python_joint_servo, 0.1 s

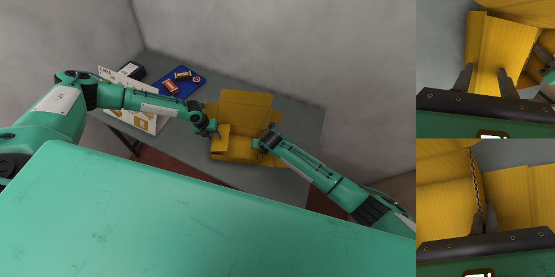R joints 34 28 -70 86 26 -63 52, 575 -130 18, 36 5 -93, 14 -99 0, 2. L joints 64 38 -104 95 75 -39 65, 524 103 94, 6 -44 -90, 10 -89 44, 46. Torso joints 844. Base. Camera 115 21 818, 47 13 -87, 27 -96 0
right.servo_j([0.597, 0.492, -1.214, 1.497, 0.449, -1.101, 0.909])
right.gripper.move(0.002)
left.servo_j([1.114, 0.669, -1.817, 1.665, 1.311, -0.675, 1.139])
left.gripper.move(0.046)
torso.move(0.844)
base.move(0.000, 0.000, 0.000)

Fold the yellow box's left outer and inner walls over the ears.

right.servo_j([0.586, 0.482, -1.220, 1.470, 0.436, -1.070, 0.910])
right.gripper.move(0.000)
left.servo_j([1.189, 0.517, -1.918, 1.655, 1.044, -0.940, 1.468])
left.gripper.move(0.056)
torso.move(0.842)
